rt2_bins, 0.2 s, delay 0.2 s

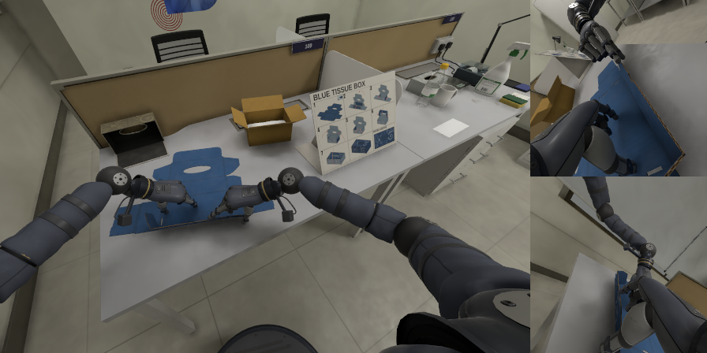R 471 20 54, 1 47 -88, 8 88 47, 62, tips 15 -6 125, 15 99 125, 6 44 74, -10 41 66, -22 39 60. L 568 172 16, 18 0 -98, -4 100 0, 54, tips 15 1 125, 15 -93 126, 6 -44 74, -10 -40 66, -21 -39 60. Base. Head -12 48. Camera 123 -17 607, 66 -14 -74, -21 -98 0

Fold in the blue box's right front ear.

0 139 127 132 128 128 128 91 128 128 128 128 128 128 128 128 128 128 128 128 128 128 128 128 128 128 128 128 128 151 128 120 128 128 138 128 128 128 126 128 128 126 128 128 125 128 128 128 128 128
